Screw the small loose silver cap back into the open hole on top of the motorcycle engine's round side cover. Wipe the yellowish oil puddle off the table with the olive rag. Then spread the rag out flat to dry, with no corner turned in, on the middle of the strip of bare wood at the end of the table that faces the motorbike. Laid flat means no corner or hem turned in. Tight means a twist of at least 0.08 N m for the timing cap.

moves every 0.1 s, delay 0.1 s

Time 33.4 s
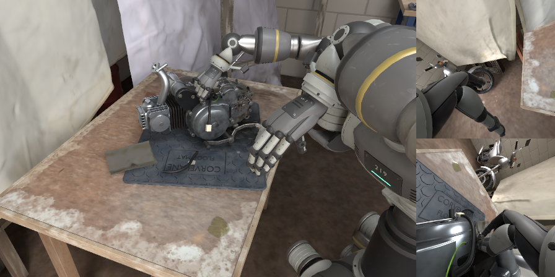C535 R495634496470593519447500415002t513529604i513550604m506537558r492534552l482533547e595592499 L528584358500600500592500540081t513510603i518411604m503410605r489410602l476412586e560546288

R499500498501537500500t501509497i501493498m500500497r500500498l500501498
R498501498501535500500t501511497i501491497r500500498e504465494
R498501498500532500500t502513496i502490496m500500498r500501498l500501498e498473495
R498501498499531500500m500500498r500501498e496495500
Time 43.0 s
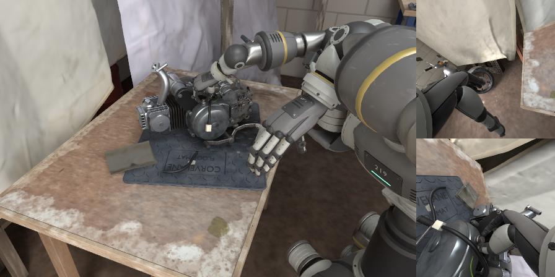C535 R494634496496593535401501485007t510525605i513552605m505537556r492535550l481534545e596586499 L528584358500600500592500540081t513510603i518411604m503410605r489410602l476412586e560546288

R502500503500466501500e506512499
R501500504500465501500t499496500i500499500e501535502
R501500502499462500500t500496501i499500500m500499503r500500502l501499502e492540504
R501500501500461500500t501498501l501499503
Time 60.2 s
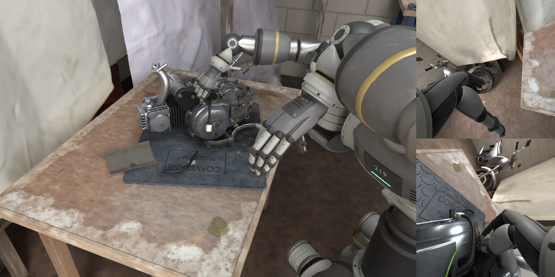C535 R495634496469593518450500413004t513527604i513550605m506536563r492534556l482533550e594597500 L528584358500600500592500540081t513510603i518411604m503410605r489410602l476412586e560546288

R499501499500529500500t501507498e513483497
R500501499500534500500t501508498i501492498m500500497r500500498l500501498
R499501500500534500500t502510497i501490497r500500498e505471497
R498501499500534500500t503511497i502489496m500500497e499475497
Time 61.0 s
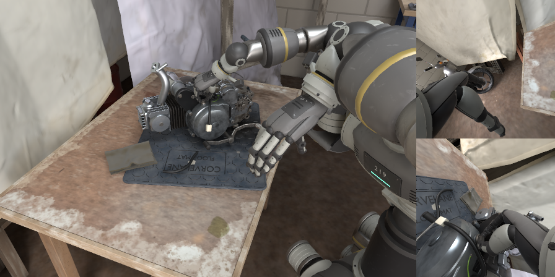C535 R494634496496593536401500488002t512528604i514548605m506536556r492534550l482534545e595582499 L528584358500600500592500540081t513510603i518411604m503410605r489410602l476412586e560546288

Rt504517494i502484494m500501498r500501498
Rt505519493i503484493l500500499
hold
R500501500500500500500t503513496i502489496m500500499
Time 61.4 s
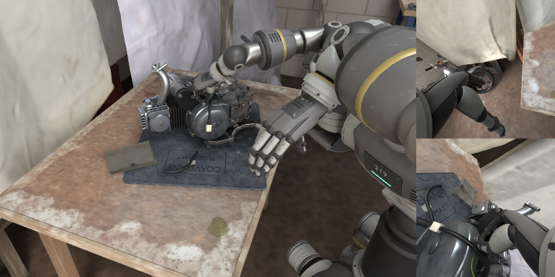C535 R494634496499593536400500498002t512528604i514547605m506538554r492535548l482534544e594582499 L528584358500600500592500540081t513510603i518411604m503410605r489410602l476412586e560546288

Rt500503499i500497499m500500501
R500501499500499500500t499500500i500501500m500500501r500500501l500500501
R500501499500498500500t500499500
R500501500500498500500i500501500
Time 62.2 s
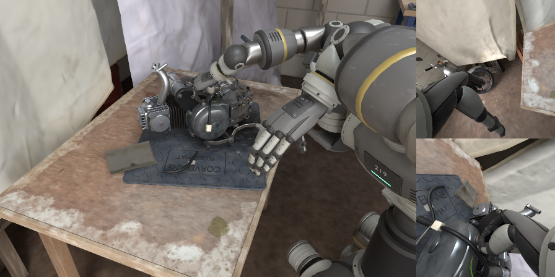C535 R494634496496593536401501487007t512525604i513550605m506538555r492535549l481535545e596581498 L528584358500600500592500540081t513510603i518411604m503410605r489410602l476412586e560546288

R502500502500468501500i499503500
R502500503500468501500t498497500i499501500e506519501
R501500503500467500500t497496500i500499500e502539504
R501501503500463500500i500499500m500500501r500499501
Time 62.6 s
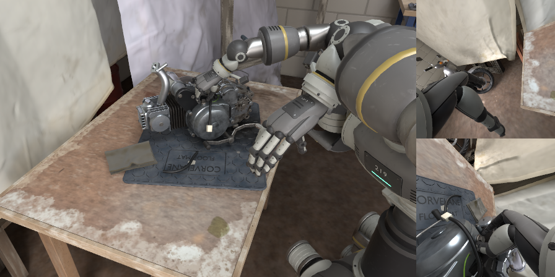C535 R495634496481593530417501444009t513524604i513554605m506538555r492535549l481535545e598588498 L528584358500600500592500540081t513510603i518411604m503410605r489410602l476412586e560546288

R501500501500461500500i500501500m500500502r500498503l500500501
R500499500500473501500t499499500
R499499501500489501500m500500502r500500502l500500501
Rt497500500m500500502l500500501
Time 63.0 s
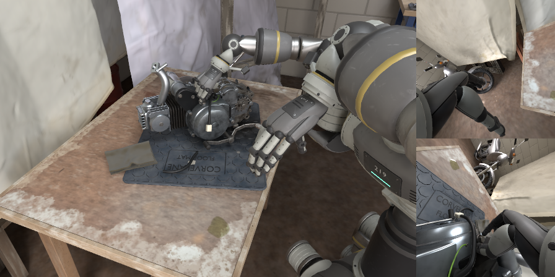C535 R495634496469593518450500414011t514523604i513554605m506538557r492534552l481535546e594596500 L528584358500600500592500540081t513510603i518411604m503410605r489410602l476412586e560546288

Rt496499501
Rt497498501m500499505r500500503l501498504
Rt498502500i500496500
Rt498504500
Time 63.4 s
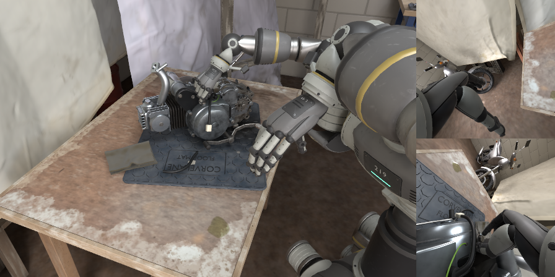C535 R495634496469593518450500413009t514524604i513554605m506537559r492534553l481534547e594596500 L528584358500600500592500540081t513510603i518411604m503410605r489410602l476412586e560546288

Ri500496500r500500501
Rt499503500i501496500
R500501500t499499500i500498500
Rt500506498i501493498m500500499
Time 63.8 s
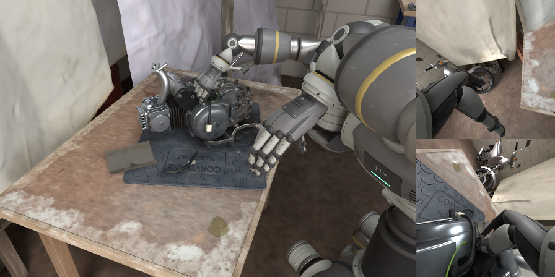C535 R495634496469593518450500413004t513527604i513551606m506536562r492534555l482533550e594596500 L528584358500600500592500540081t513510603i518411604m503410605r489410602l476412586e560546288

Rm500500498r500500498l500501498
R500501500500501500500t501508498i501493498m500500497
R500501500500513499500i501493498r500500497
R499501499500527499500t501508498m500500497l500500498e512485497
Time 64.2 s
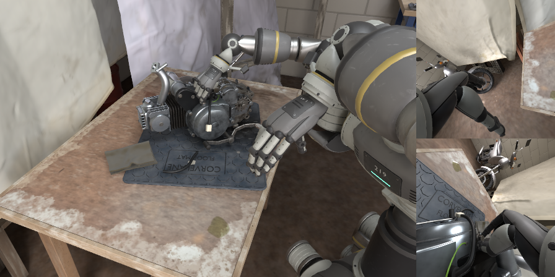C535 R495634496469593518450500414003t513528604i513549605m506537561r492534554l482533548e594596500 L528584358500600500592500540081t513510603i518411604m503410605r489410602l476412586e560546288

R499501499500533500500i501492497r500500498
R499501499500534500500t502508498i502491497m500500497r500500498l500500498
R499501499500534500500t502510498i501490497l500501498e501475497
R498501499500534500500t503511497i502489496r500501498e496487499
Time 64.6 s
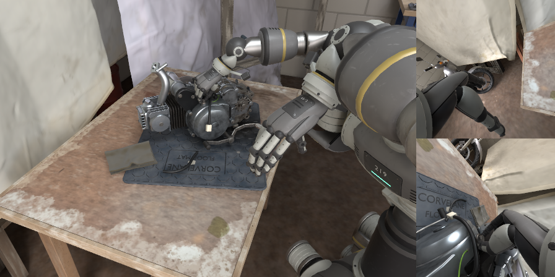C535 R495634496481593530417501444002t512528604i513549605m506537558r492534551l482533546e598585498 L528584358500600500592500540081t513510603i518411604m503410605r489410602l476412586e560546288

R498502499500534500500t503512496i502488496
R498501499500533500500t503514495i502486495m500501499e487500504
R498501499500522501500t504515495i503485495
Rt504516494i503484494m500501498r499501499l500500499
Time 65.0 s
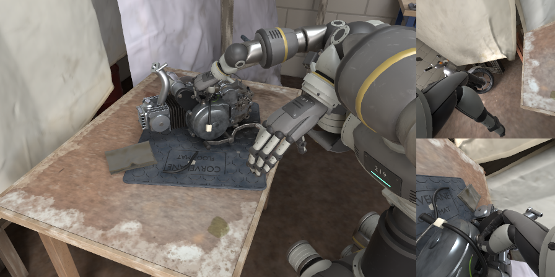C535 R494634496499593536400501495002t512528604i513548605m506537556r492535550l482534545e594583499 L528584358500600500592500540081t513510603i518411604m503410605r489410602l476412586e560546288

R500501500500502500500t505518493
Rt505519493i502483493r500501498
Rt504516494i502486494m500500499
Rt501506498i500494498m499500500r500499500
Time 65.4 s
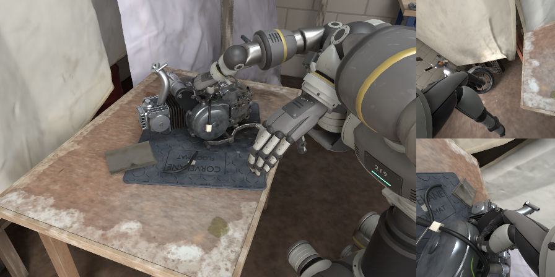C535 R494634496499593536400500498002t512528604i514548605m506538554r492536548l482534544e594583499 L528584358500600500592500540081t513510603i518411604m503410605r489410602l476412586e560546288

R500501499500499500500t500499500i500501500m500500501r500500501
R500501499500498500500m500500501r500500501
R500501499500498499500t500499500i500501500
R500501500500498499500i500501500
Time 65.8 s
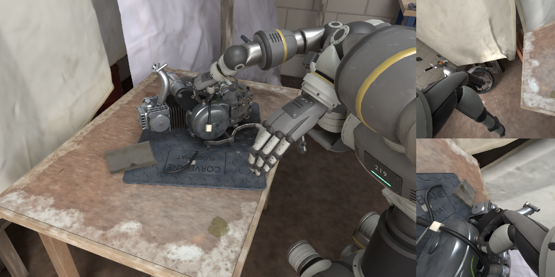C535 R494634496499593536400500497004t511526604i514549605m505538554r492536549l482534544e594583499 L528584358500600500592500540081t513510603i518411604m503410605r489410602l476412586e560546288

R500501500499495500500t500498500i500503500
R501502500499485500500t500496500i500505500
R502502500500474500500t501496500i500505500
R502500501500469500500t501496500i500503500
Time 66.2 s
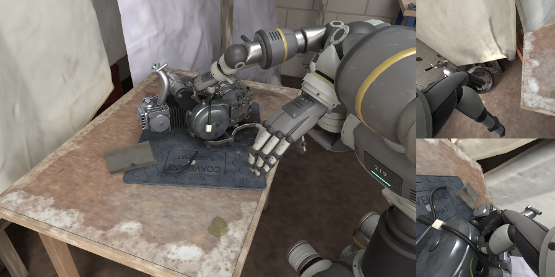C535 R494635496495593535401501485007t511525604i514552605m505538555r492536549l482534544e596582498 L528584358500600500592500540081t513510603i518411604m503410605r489410602l476412586e560546288

R502500503500468500500t500496500i501500500e506510500
R501500503500468500500i500499500e504533503
R501500502500465500500t497495500
R501500502499460500500i499501500m500499503r500499502l500500501e488536505
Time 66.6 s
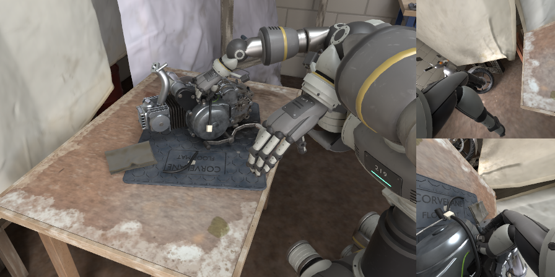C535 R495634496478593528423501437010t513523604i514554605m505538555r492536549l482534544e598590499 L528584358500600500592500540081t513510603i518411604m503410605r489410602l476412586e560546288

R501500501499468501500t499498501i499501500m500500505r500498503l501498503
R500500501500485501500t499500501m500500505l501499504
R499500501501496500500t497500501m500499503r500499502
Rt497500501m500500501r500500502l500500501
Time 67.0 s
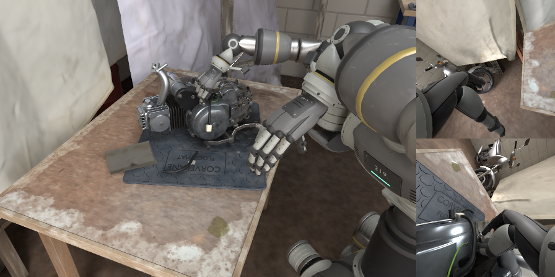C535 R495634496469593518450500414011t515523604i513555605m506537559r492534551l482533546e594596500 L528584358500600500592500540081t513510603i518411604m503410605r489410602l476412586e560546288

Ri499500500m500500503r500500504l500500503
R500501501t498503500i500496500
Rt498506500i500495500
Ri500494500
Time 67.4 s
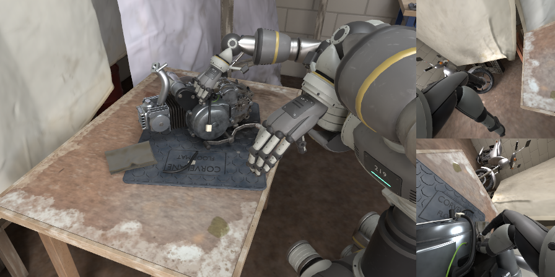C535 R495634496469593518450500413008t514525605i513554606m506537562r492534555l482533550e594596500 L528584358500600500592500540081t513510603i518411604m503410605r489410602l476412586e560546288

Rt499501500i500497500
R499501500t500508497i501492497m500500499r500500499l500500499
Rt500510497i501490497m500500498r500500498l500500498
Rt500511497
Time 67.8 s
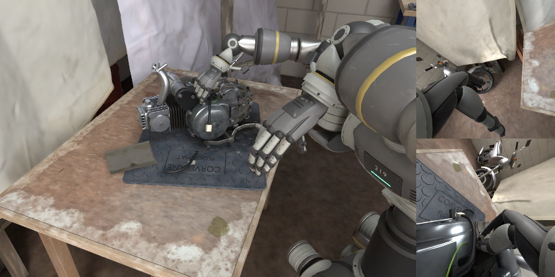C535 R495634496469593518450500413004t513527605i513550605m506537562r492534555l482533550e594596500 L528584358500600500592500540081t513510603i518411604m503410605r489410602l476412586e560546288

R500501500500501500500i501491498m500500498r500500498
R500501500500506500500t502511497i502490497l500500499
R499501500500513500500t502512496i502489496m500500498r500501498
R499501499500518500500t502513496i502488496l500500499
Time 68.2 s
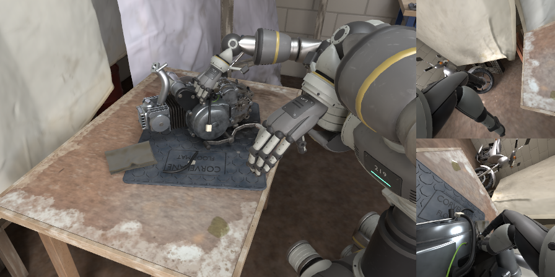C535 R495634496470593520445500417002t512529605i513550606m506537560r492534553l482533548e596595499 L528584358500600500592500540081t513510603i518411604m503410605r489410602l476412586e560546288

R500501499500520500500t503514495i502487495
R500501499500520500500t503516495i502486495m500500499l500500499
R499501499500519500500t504517494i503485494
R499501499500519500500
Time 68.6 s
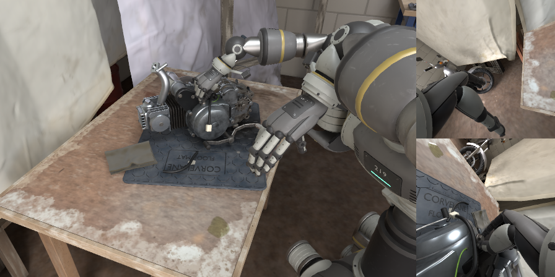C535 R495634496477593528423500436002t512529605i513549605m506537559r492535552l482533547e598587498 L528584358500600500592500540081t513510603i518411604m503410605r489410602l476412586e560546288

R499501499500520500500t505519493i503483493m500500499r500500499e500483498
R499501499500520500500t505520492i502482492l501501499
R499501499500519500500t506521492i503481492m500500499
R499502498500519500500t505522491i502480491m500500499r500500499
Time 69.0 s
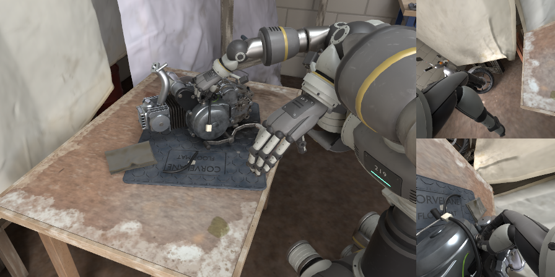C535 R494634496485593533409500457001t512529605i515548605m506537558r492535551l482533547e598582498 L528584358500600500592500540081t513510603i518411604m503410605r489410602l476412586e560546288

R500502498500520499500t505524490i500479490l500500499e494499502
R499501498500520499500t507525489m500500499
R499502498500519500500
R499501498500514500500t508527487i504478489m500500499r499501499
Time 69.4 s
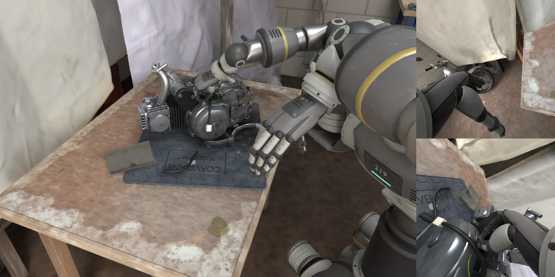C535 R494634497496593536401500489001t511529605i514547605m506537557r492535550l482534545e594580498 L528584358500600500592500540081t513510603i518411604m503410605r489410602l476412586e560546288

R500501498499507500500t508528486
R500501499t510529486i505477488m500500499
Rt510530485i505476487r500500499l500501499
hold
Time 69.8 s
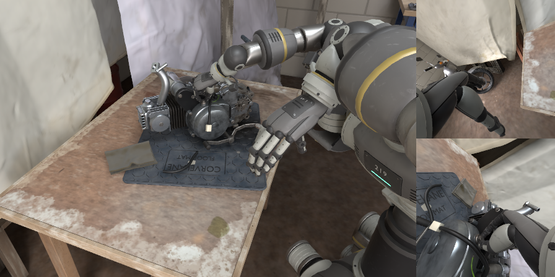C535 R494634496499593536400500497000t510529604i513547605m505537555r491535550l482534545e594580499 L528584358500600500592500540081t513510603i518411604m503410605r489410602l476412586e560546288

Rt505515495i502488495
R500501498499500499500t499500500i500501500r500500501l500499501
R500501498499499499500t500499500r500500501
hold
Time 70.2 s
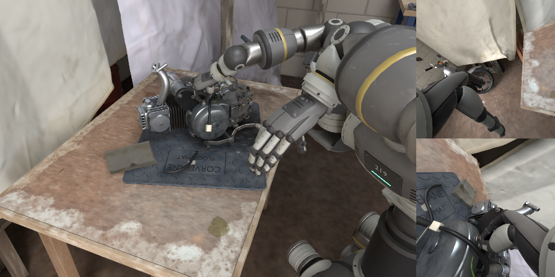C535 R494634496499593536400500497002t510528605i513549605m505537555r491535549l482534545e594580499 L528584358500600500592500540081t513510603i518411604m503410605r489410602l476412586e560546288

R500501499500498500500t501500500i500501500
R500501500500496500500t501499500
R501500500500488500500t502495500i500505500m500500501
R502501500500476499500t503495499i499507500m500500504r500499502l500500501e510497497
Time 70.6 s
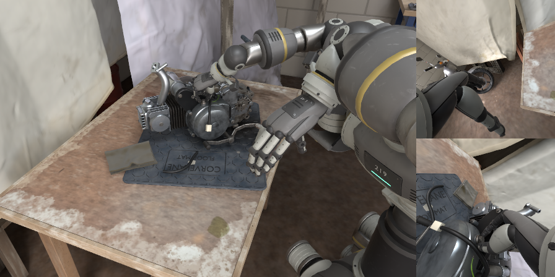C535 R494634496498593536400500494004t509526605i513550605m505537555r491535550l482534545e594580498 L528584358500600500592500540081t513510603i518411604m503410605r489410602l476412586e560546288

R502501500500469500500t503496499i499507500r500499504l500500502
R501500502500469501500t502497499i499502500m500500504r500499504l500500502e508511500
R501499503500471500500t501497500m500499503r500500503l500500502e505526503
R501500502499481500500m500499503
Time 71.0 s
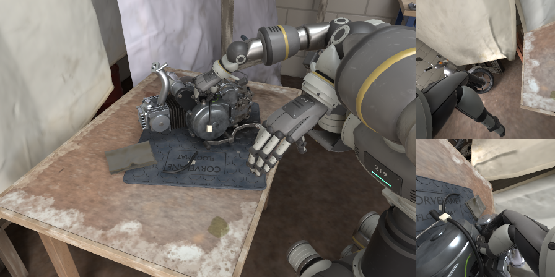C535 R495634496484593532411500455010t514525603i513556605m505537559r492534553l481534547e598581498 L528584358500600500592500540081t513510603i518411604m503410605r489410602l476412586e560546288

Rt499497501i500499500m500500502r500500501l501500501
Rl501500501
Rt498498501r500500501
Rl500500501
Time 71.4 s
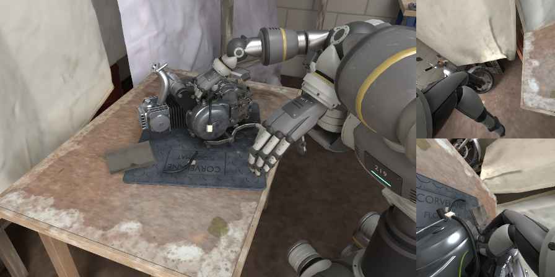C535 R495634496479593529420500440010t514523604i512555605m505536562r492534555l482534549e599586498 L528584358500600500592500540081t513510603i518411604m503410605r489410602l476412586e560546288

Rt498498501
hold
Rt499502500i500497500l500499501
R500501501t500505500i501495500
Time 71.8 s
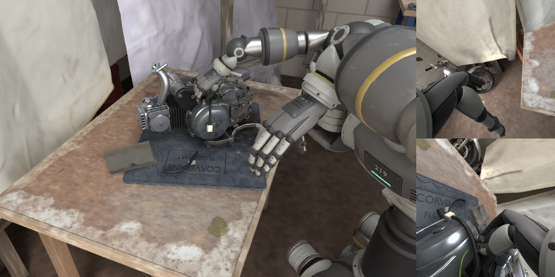C535 R495634496479593529420500441011t513523605i512555605m505536562r492534556l482534549e598586498 L528584358500600500592500540081t513510603i518411604m503410605r489410602l476412586e560546288

Rt500505500
Rt500505500i500495500
Rt501505499i501495499
Rt501508497i501492497m500500499r500500499l501500499
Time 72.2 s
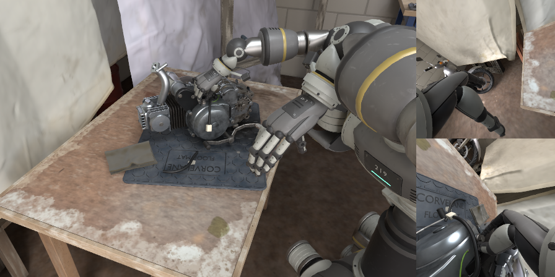C535 R495635496479593529420500441005t512526605i513551606m505536562r492534556l482533550e598586498 L528584358500600500592500540081t513510603i518411604m503410605r489410602l476412586e560546288

Rt501510497i501490497m500500498r500500498l501501498
Rt501509498
R500501500500504500500i501492498r500500498
R499501499500510500500t501509497i501491497m500500499l500500499
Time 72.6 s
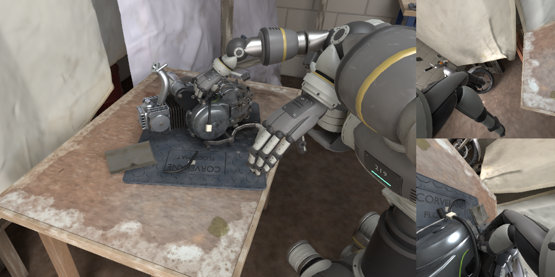C535 R495634496479593529419500441002t512528604i513549605m505537560r492534554l482533549e599586498 L528584358500600500592500540081t513510603i518411604m503410605r489410602l476412586e560546288

R499501499500514500500t502511497i502490497m500500499
R499502500500516500500t502513496i502489496r500500499l500500499
R499501500500517500500
R499502499500517499500t503515495i502487495m500500499r500500499l500500499
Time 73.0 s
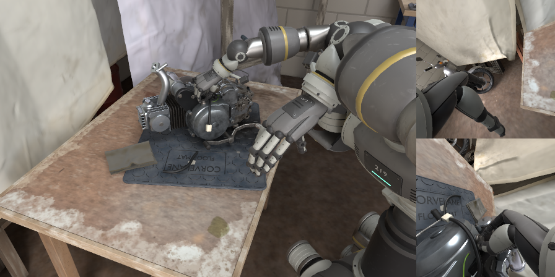C535 R494634496485593533409500459002t511528604i514548605m505537559r492534553l482533548e598579497 L528584358500600500592500540081t513510603i518411604m503410605r489410602l476412586e560546288

R499502500500516499500t503516495i502486495
R499502500500516500500t504517494i502486494m500500498r500501499
R499502500500517500500t505519493i503485494r500501499l500500499e494504502
R499502500500517499500t506520492i503484493
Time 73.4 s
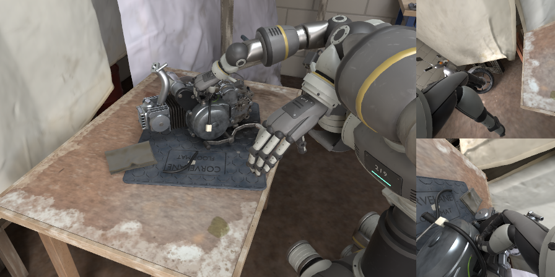C535 R494634496494593535402500483001t510528604i513547605m506537558r492534552l482533547e595578498 L528584358500600500592500540081t513510603i518411604m503410605r489410602l476412586e560546288

R499501500500513499500t506521492i503483493r500500499
R500502500501507500500t507522491i502482492m500500499
Rt508524490i502482491r500500499
hold
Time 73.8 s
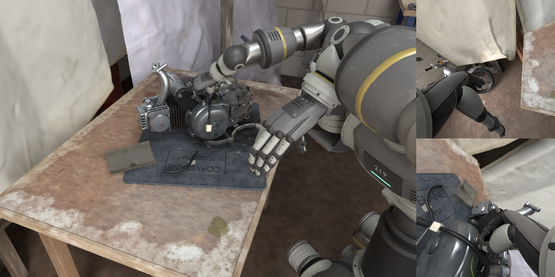C535 R494634496499593536400500498001t510528604i515546605m505537557r492535551l482533546e593579498 L528584358500600500592500540081t513510603i518411604m503410605r489410602l476412586e560546288

Rt509526488i503481490l500501499
Rt505515495i501489496
R500501500499500499500t500501500i500499500l500500501
R500501500499499499500t500499500i501500500l500499501
